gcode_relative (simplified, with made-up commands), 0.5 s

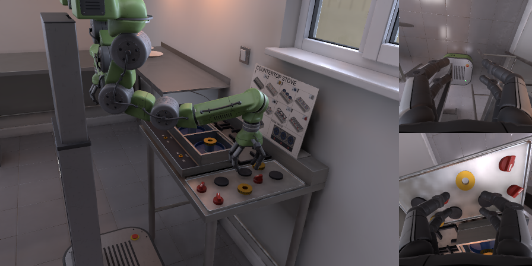R 448 -372 109, 0 1 -100, -97 23 1, 57, tips 18 -36 146, 18 37 146, -18 37 146, -18 -36 146. L 90 453 121, 0 0 -100, 100 6 0, 60, tips 18 38 147, 18 -38 146, -18 -38 146, -18 38 146. Base. Camera -189 -1215 728, 41 80 -43, 90 -44 5

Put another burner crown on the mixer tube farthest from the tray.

T1 G91 G1 X-5.6 Y-19.3 Z-34.7 A0.2 B-0.3 C-0.2 S57.3
T2 G91 G1 X0.1 Y-0.3 Z0.1 A0.0 B0.0 C0.0 S60.0
